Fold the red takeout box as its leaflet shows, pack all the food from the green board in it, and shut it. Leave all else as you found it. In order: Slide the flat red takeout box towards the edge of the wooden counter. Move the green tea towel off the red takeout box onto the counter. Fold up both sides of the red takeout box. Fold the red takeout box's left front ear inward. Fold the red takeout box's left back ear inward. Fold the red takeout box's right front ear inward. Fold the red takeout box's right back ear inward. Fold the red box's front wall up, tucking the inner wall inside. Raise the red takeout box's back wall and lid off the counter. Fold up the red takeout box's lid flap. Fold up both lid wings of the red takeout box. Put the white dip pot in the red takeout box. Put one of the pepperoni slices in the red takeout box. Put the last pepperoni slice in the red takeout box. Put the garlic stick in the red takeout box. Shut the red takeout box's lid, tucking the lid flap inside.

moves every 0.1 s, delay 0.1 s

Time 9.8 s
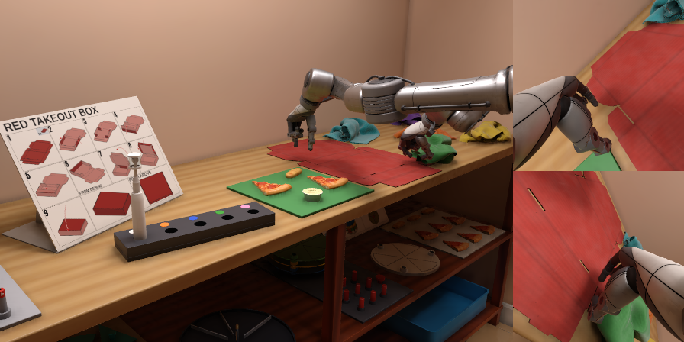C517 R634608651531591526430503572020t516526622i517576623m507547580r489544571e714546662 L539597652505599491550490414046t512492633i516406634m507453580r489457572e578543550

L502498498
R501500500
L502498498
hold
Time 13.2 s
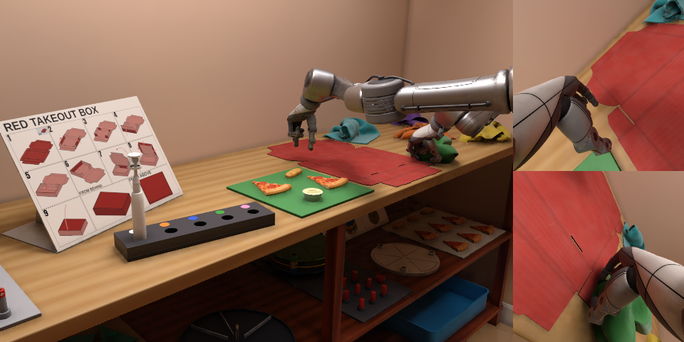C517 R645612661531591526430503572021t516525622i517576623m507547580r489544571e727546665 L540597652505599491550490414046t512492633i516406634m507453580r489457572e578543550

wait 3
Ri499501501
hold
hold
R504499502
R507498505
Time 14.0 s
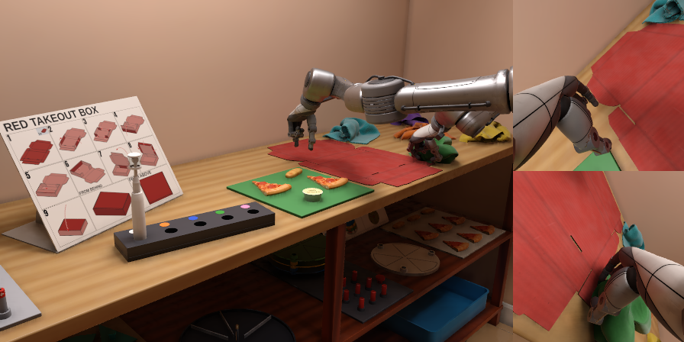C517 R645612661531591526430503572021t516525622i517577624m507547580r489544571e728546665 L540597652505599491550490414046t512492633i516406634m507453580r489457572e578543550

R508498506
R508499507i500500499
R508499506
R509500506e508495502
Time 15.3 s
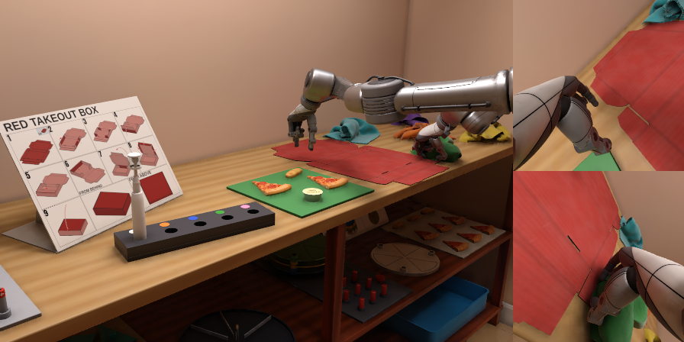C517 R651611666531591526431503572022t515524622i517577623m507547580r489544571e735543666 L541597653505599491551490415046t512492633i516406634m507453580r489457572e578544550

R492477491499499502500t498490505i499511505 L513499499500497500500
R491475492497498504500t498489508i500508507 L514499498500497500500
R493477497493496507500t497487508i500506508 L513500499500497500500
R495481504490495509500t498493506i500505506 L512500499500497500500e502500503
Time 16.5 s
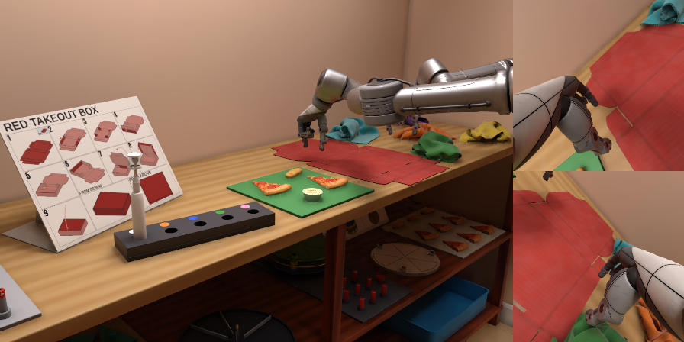C517 R627593691511599498421510560046t512508633i516593635m507547580r489544571e731532667 L548597653505599491556490418046t512492633i516406634m507453580r489457572e577544548

R471498538496499503500
R470505536498499502500
R469511534
R470515530501500501500
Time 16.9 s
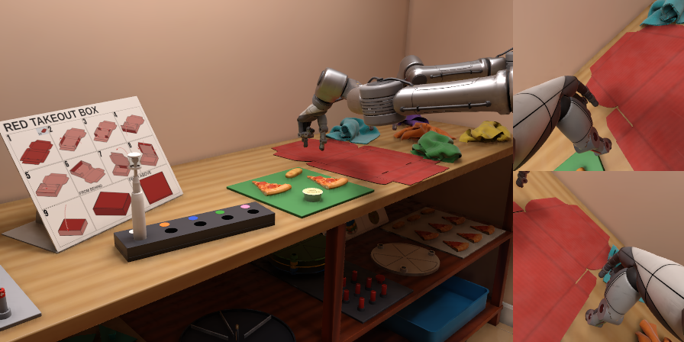C517 R613594707509599493419511558046t512508633i516593635m507547580r489544571e712534663 L548597653505599491556490418046t512492633i516406634m507453580r489457572e577544548

R482510517
hold
R502499499
hold
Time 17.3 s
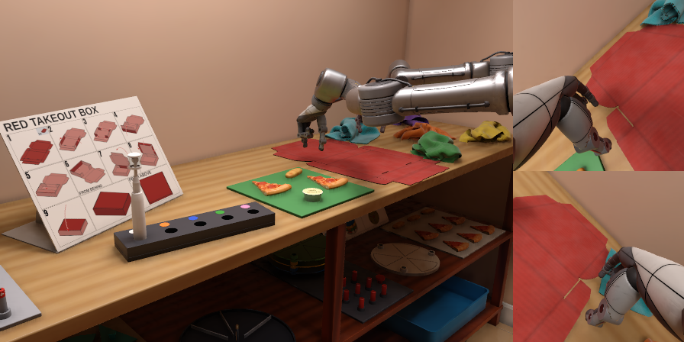C517 R608597712508599494419510558046t512508633i516593635m507547580r489544571e704536660 L548597653506599491556490418046t512492633i516406634m507453580r489457572e577544548

hold
hold
hold
R500499498 L500499498
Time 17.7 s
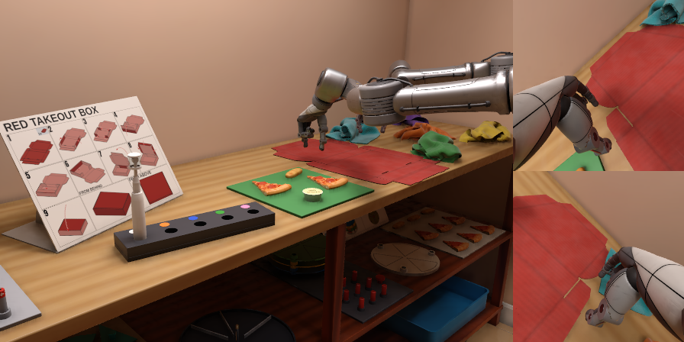C517 R608597712508599494419510558046t512508633i516593635m507547580r489544571e704537660 L548597653506599491556490418046t512492633i516406634m507453580r489457572e577544548

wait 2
R501499498
hold
R501508498 L501508499
R501524498e489513494 L501525499
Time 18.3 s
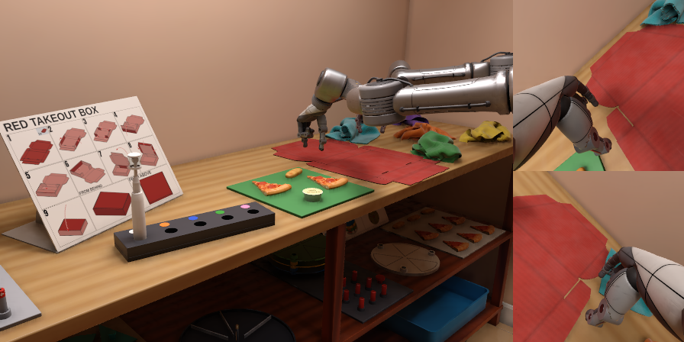C517 R608598712508599494419510558046t512508633i516593635m507547580r489544571e704538659 L548598653506599492556490418046t512492633i516406634m507453580r489457572e577545548

R501531498e488517493 L500532499
R501525499e489514493 L500524499
R501514498e491510494 L501513498
R502503498 L501504498
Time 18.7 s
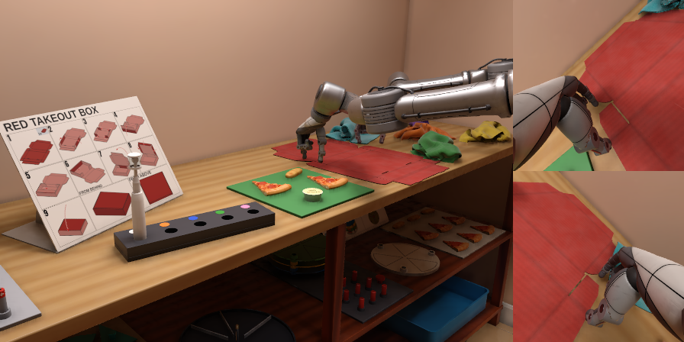C517 R608610712508599494419511558046t512508633i516593635m507547580r489544571e702542658 L548609653506599491556489418046t512492633i516406634m507453580r489457572e579550549

hold
hold
L501499498
hold
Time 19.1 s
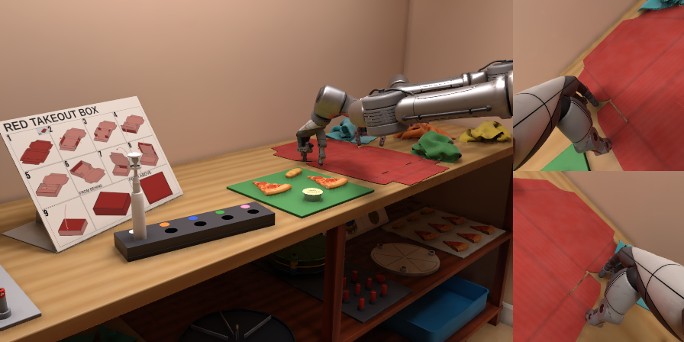C517 R608610712508599494419510558046t512508633i516593635m507547580r489544571e702543658 L548610653506599491556490418046t512492633i516406634m507453580r489457572e579551549

hold
hold
hold
R502497498 L502498498
R503497498 L502497498
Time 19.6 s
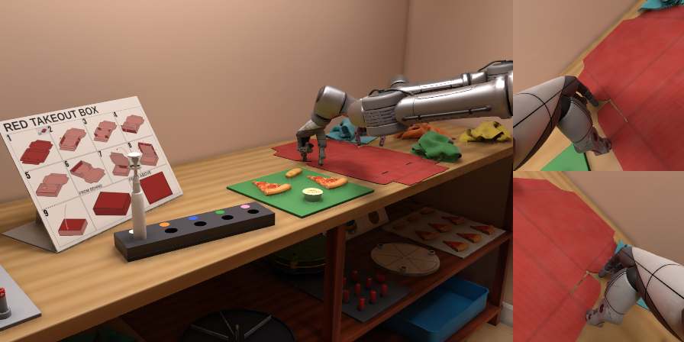C517 R608610712508599494419510558046t512508633i516593635m507547580r489544571e702543658 L548610653506599491556490418046t512492633i516406634m507453580r489457572e579551549

hold
hold
hold
L501500498
R502500497 L502501497
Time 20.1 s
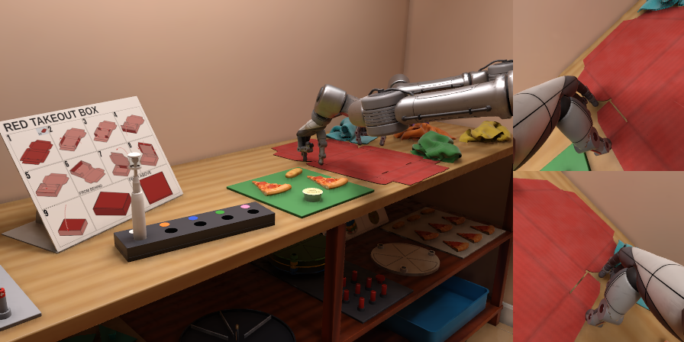C517 R609610712508599494419510558046t512508633i516593635m507547580r489544571e703543658 L548609653506599491556490418046t512492633i516406634m507453580r489457572e579551548

R503501496 L503502496
R504502495 L504502496
R504502495 L504502496
R504502496 L503502496
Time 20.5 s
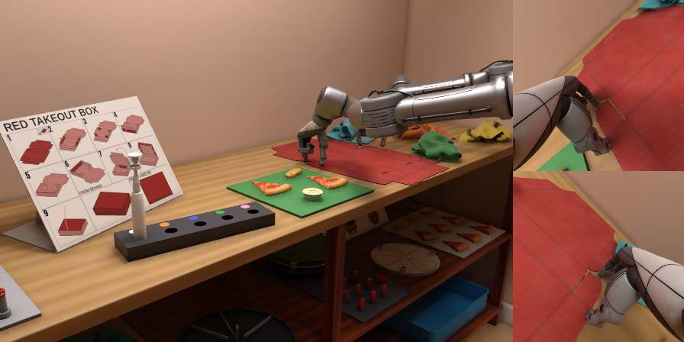C517 R609610711508600494419510558047t512508633i516595635m507547580r489544571e705543659 L549610652505600492556490418046t512492633i516406634m507453580r489457572e578552547

R506502492 L505502492
R511502482 L509502483499501499500
R515502473499501499500i501497500 L512502475499501499500i501504501
R517502469i501495500 L513503471
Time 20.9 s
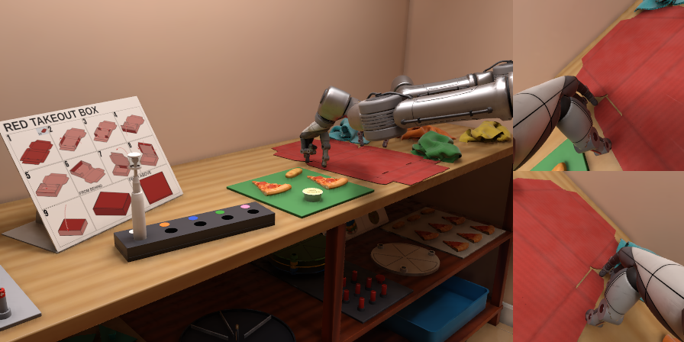C517 R612610706507600495419509559048t512508633i515597634m507547580r489544571e713543662 L552610648505600492555490417047t512492633i516403634m507453580r489457572e574554540

R516502469499501499500i502495500 L514503471499501499500i501505501
R516502469499501499500 L514503471i501505501
R516502470499501499500 L513503471498501499500i501506501
R516502470499501499500 L513503472498502499500i500506500
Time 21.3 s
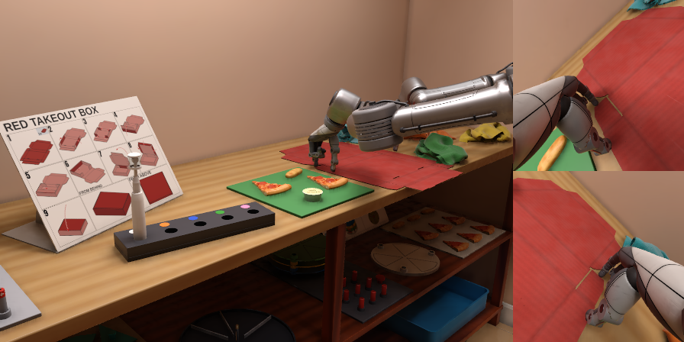C517 R619610694507600495421509560047t512508633i517594634m507547580r489544571e724544665 L557610636505600493555492417047t512492633i516404635m507453580r489457572e569556527

R515502470 L513503472i500506500
R515503470498501499500 L513503471
R516503470i500497500 L513503471498501498500
R516503469i500496501 L513503471
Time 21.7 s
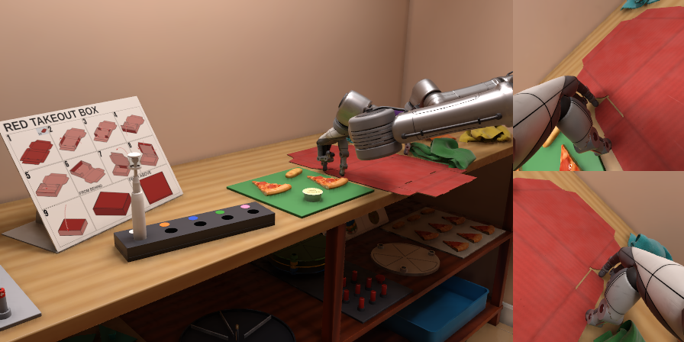C517 R625611681507600495422508561047t512508633i517595634m507547580r489544571e732546665 L563610625504600493553492416046t512492633i516407635m507453580r489457572e566558516

R514503474499501498500 L512503476498501499500i500504500
R509503485 L507504486
hold
Ri501494500
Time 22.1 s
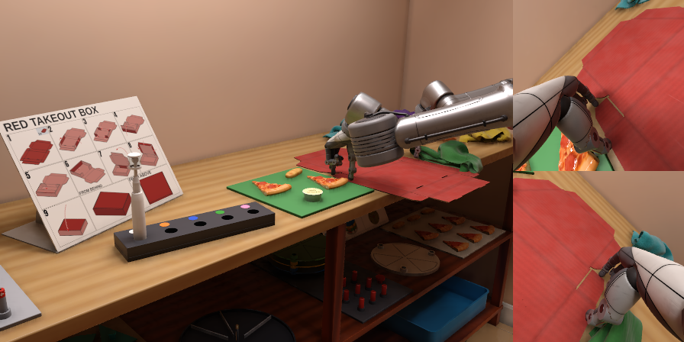C517 R629610673507600495422509562047t512508633i516595635m507547580r489544571e735547666 L566610617504600493552491415046t512492633i516407635m507453580r489457572e565558510

hold
Li501503500
hold
Ri501494501 L500503498
R502490502499496500500 L500490498499502500500
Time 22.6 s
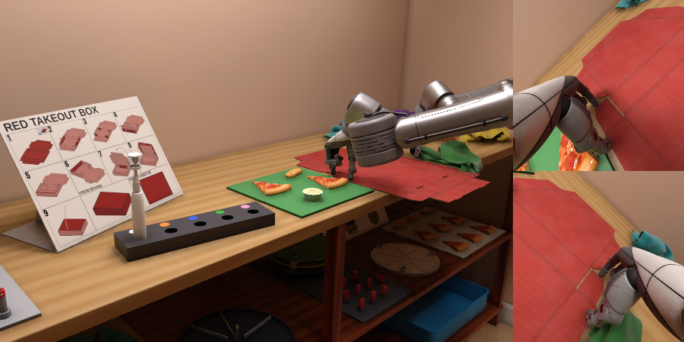C517 R629610673507600495422509562047t512508633i516595634m507547580r489544571e735546666 L566610617505600492552491415045t512492633i516407634m507453580r489457572e565558510

R504473507500491501500i501493501 L498473498501506500500i500502500
R507459509501487502500i500499500e513470505 L497460495503511501500i500498500
R512458506502484504500i499504499 L496457490504515502500e491473484
R514459504502482505500 L495460487504517501500i499498500e491471479
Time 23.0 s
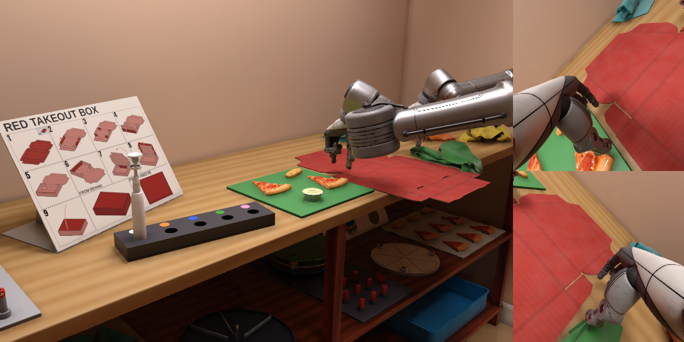C517 R632597677504600497412505547045t512508633i517590635m507547580r489544571e742536667 L565597615502600495539495408045t512492633i517408634m507453580r489457572e561550505

R514461504502482505500 L494461487505518501500
R509474503502488503500i500501500 L495473491504513501500i500499500
R503488501501495501500i500501500 L498488496
hold
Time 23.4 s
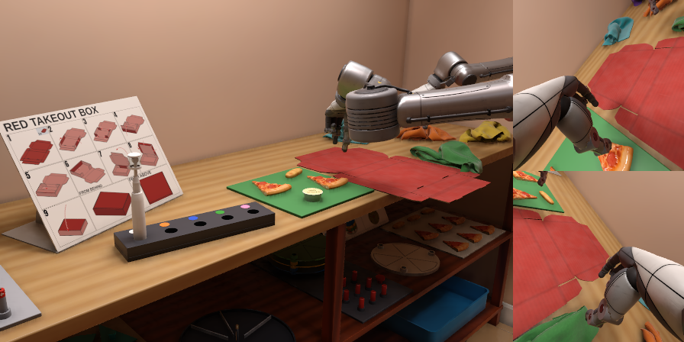C517 R636585678500600501405499530046t512508633i516593634m507547580r489544571e749529667 L563585612500600500521501402046t512492633i516407634m507453580r489457572e559542498

L500500500
hold
hold
hold
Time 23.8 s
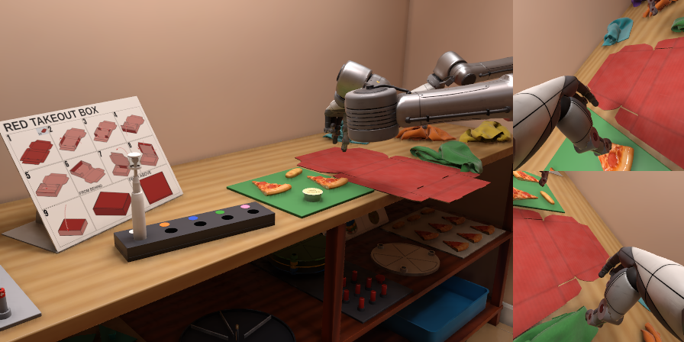C517 R635585678500600500405500531047t512508633i516593634m507547580r489544571e749529667 L563585612500600500521500402046t512492633i516407634m507453580r489457572e559542498

R501500500
hold
hold
hold
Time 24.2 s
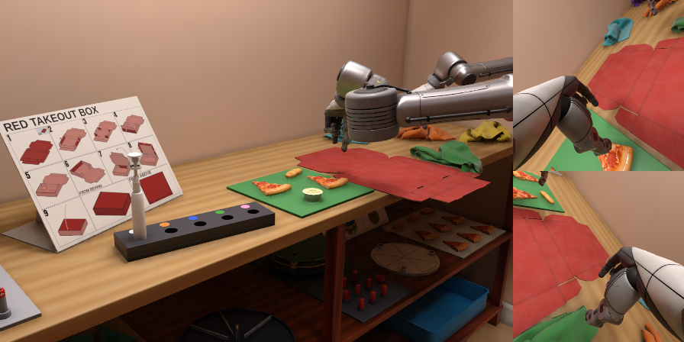C517 R635586679500600500405500531047t512508633i516593634m507547580r489544571e749529667 L563586612500600500521500402046t512492633i516407634m507453580r489457572e559542498

hold
Ri501502501m500500502r500499500
Rt499495501i503507501m499502516r500498508
Rt498488502i505510502m498516539r499505534
Rt498485500i506514500m499549549r499531554
Rt498489499i506508500m501560534r500560547
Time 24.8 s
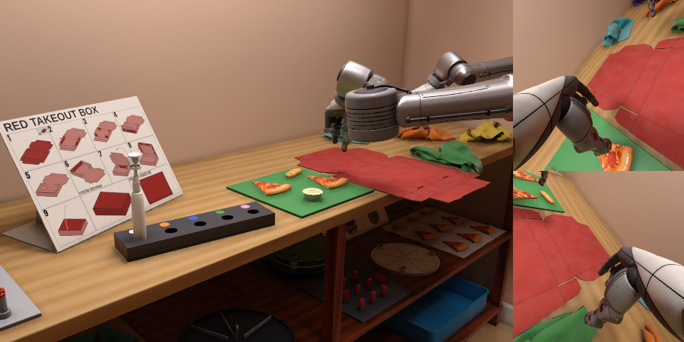C517 R636586679500600500405500531066t510498635i520604636m505556612r488544597e749529667 L563586612500600500521500402046t512492633i516407634m507453580r489457572e559542498

Ri504506499m502539513r501556523
Rm501521500r500532504
Rm500508500r500516498
Rt500502501m500499500r500503499
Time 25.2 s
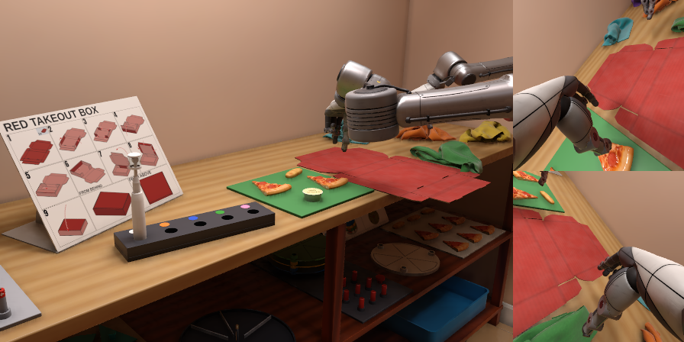C517 R636586679500600500405500531104t509490633i525612635m506610635r489605632e749529667 L563586612500600500521500402046t512492633i516407634m507453580r489457572e559542498

R508500493500496500500t501506500i500496500r500498499 L509502496498505500500
R518500486500491500500 L520505493496513501500
R525500482500488500500t501504500i500495500m500497500 L528507491495517501500
R526500481500488500500t500505501i500497501 L530507490495517501500
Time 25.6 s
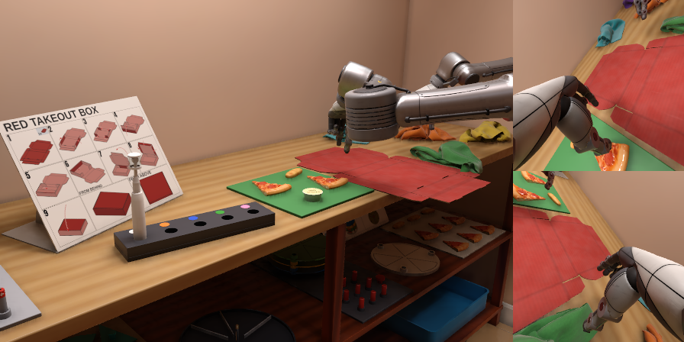C517 R640586675500600500403500522095t510496633i525608635m506606636r489605631e756527667 L568587610499600496509497400046t512492633i516407634m507453580r489457572e559541499

R525500480499488500500t500501500i500498500m500499500 L529508490495517500500
R524500480499488500500 L528508490494517500500
R524500481500487500500 L528508490494517500500
R525501481500487500500 L529508490495517500500
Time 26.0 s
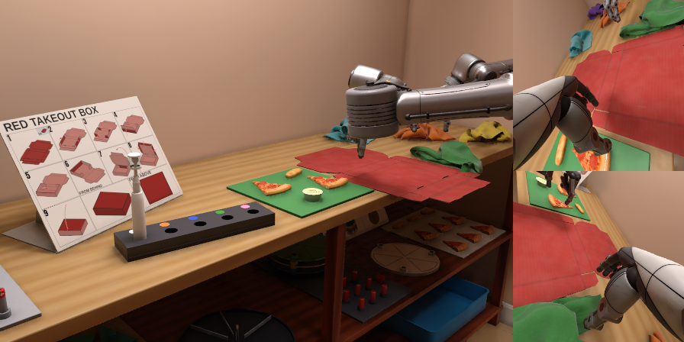C517 R651586667499600500400499504091t510498634i525605635m506605636r489605631e766524665 L580591606496599489483488402046t512492633i516407634m507453580r489457572e559540501

R525500481499488500500 L529509490495517500500
R524500480499488499500 L527509490495517501500
R524500480500488499500e516488494 L522513492495513501500
R524501481500488500500 L516519494497509500500
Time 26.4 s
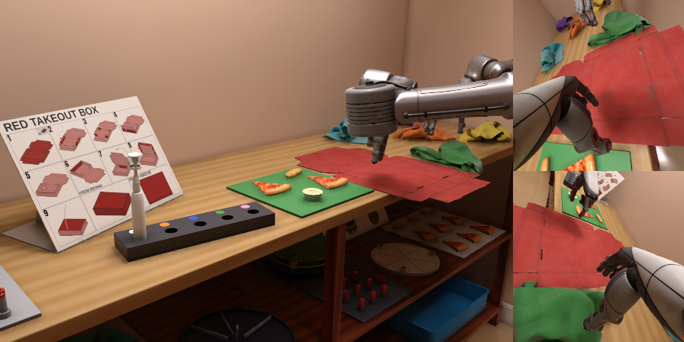C517 R662587659499600500401500485091t510498633i525605635m506605636r489605631e774520662 L592595602491598483460481410046t512492633i516407634m507453580r489457572e560542504

R517500487499491500500 L509524496498505499500
L503528498
R501499498 L500522499
L500509499
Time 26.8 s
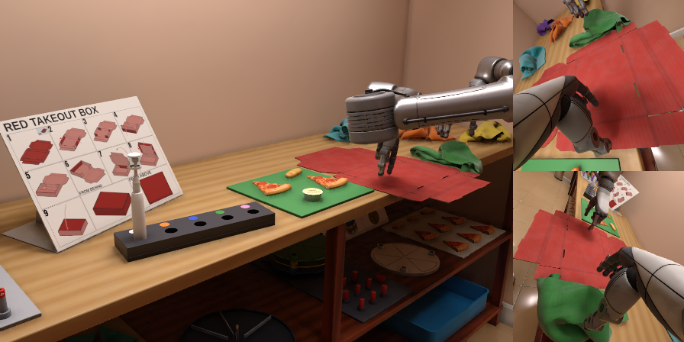C517 R667587654499600500403499475091t510498633i525605635m506605636r489605631e778519660 L595606601491598481454479414046t512492633i516407634m507453580r489457572e561548506

hold
hold
hold
hold
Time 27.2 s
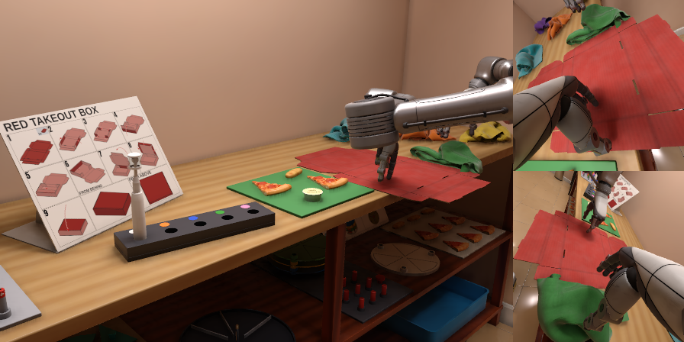C517 R667587654499600500403499476091t510498633i525605635m506605636r489605631e778518660 L595607601491598481454479414046t512492633i516407634m507453580r489457572e561548505

L499500499
R499499500 L498500500
hold
hold
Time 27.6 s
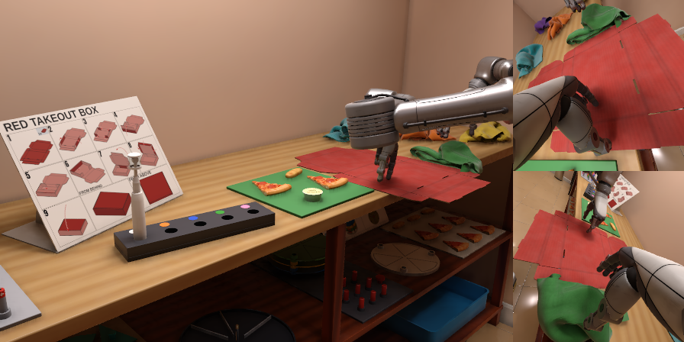C517 R667587655500600500403499476091t510498633i525605635m506605636r489605631e777519660 L595608601491598481454479414046t512492633i516407634m507453580r489457572e561548506

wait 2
L500502499
L500504499
L501505499
L501505499
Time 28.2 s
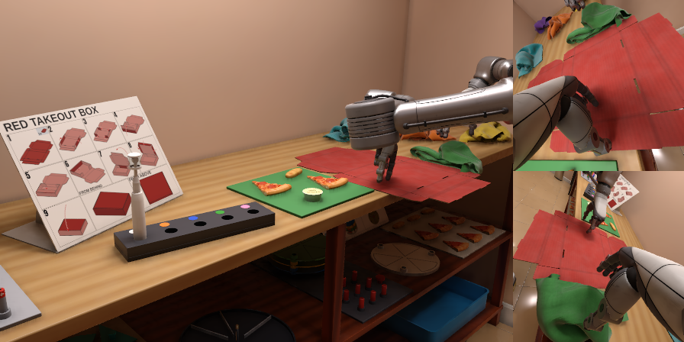C517 R667587655499600500403499476091t510498633i525605635m506605636r489605631e777518660 L595608601491598482454479413045t512492633i517407634m507453580r489457572e561549506

L500505498
R499500499 Li500497501
hold
hold
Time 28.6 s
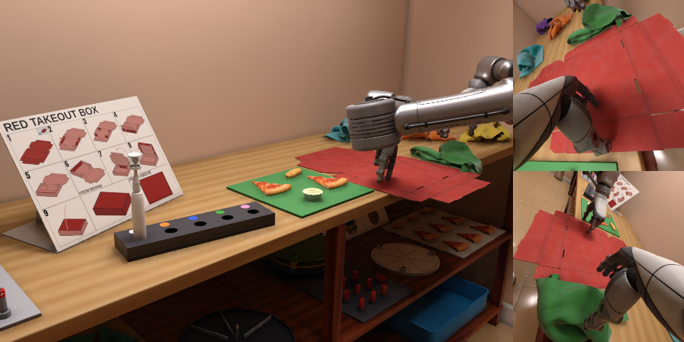C517 R667587655499600500403499476091t510498633i525605635m506605636r489605631e777519660 L595609601491598483454480413045t512492633i517409634m507453580r489457572e561549505

Li499495500
R500507499500498500500 L500506497
R499523498500493500500 Li499494500
R499534498501491500500t501504500i500496500m500497500r500496500 L500505498
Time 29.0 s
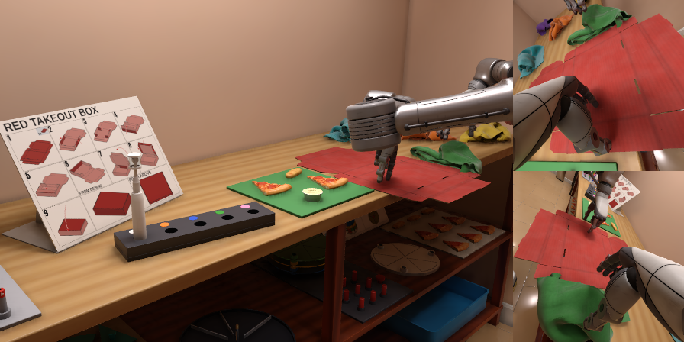C517 R667592654500600500404499471091t510498633i525605635m506605636r489605631e776521661 L595609601491598483454481413045t512492633i516408635m507453580r489457572e561549505

R499536499501491500500t501506500i500495500m500495500r500494500 Li500494500
R499532499500493500500t501506500i500495500r500494500 Li500493500
R500527499t501506500i500494500m500495500r500494500
R500518498t501506500i500494500m500495500r500495500 Li500492500
